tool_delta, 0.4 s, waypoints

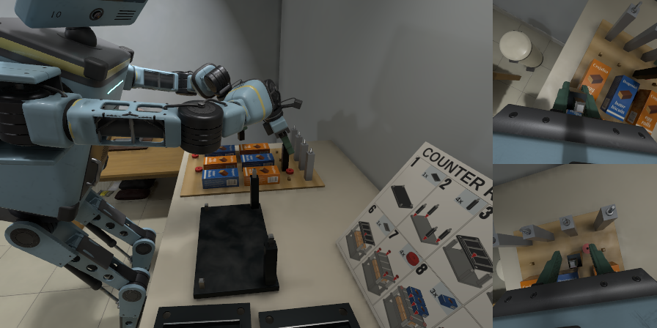R 137 386 818, 43 90 5, 10 0 -100, 53. L -22 366 980, 41 90 16, 35 1 -94, 22. Base. Camera 1307, -1 48 88, 100 2 0

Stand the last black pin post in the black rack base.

R484499532500500500500 L500500499500500500479
